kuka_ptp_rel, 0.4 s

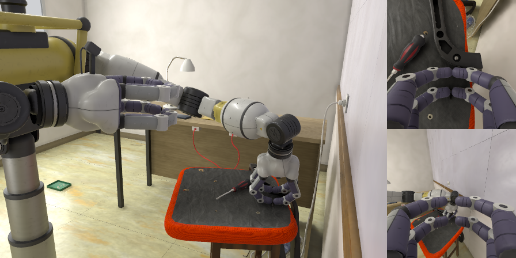R joints 28 44 -20 139 -114 43 -84, 612 -102 1146, 53 85 -7, 85 -53 -4, 18, tips 29 -22 211, 29 22 210, -29 22 210, -29 -22 210. L joints 67 22 -69 62 -129 104 44, 855 375 685, -5 33 -94, 99 17 1, 0, tips 29 13 210, 29 -10 210, -29 -15 211, -29 13 211. Torso joints 580. Camera 888 -740 1274, -30 91 -28, 95 32 1

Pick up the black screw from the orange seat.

R: PTP_REL {A1 4.99, A2 -5.03, A3 -6.23, A4 -1.89, A5 -7.98, A6 8.44, A7 5.85}
R: GRIP(18.3)
L: PTP_REL {A1 1.11, A2 0.58, A3 0.34, A4 1.33, A5 0.72, A6 1.66, A7 0.16}
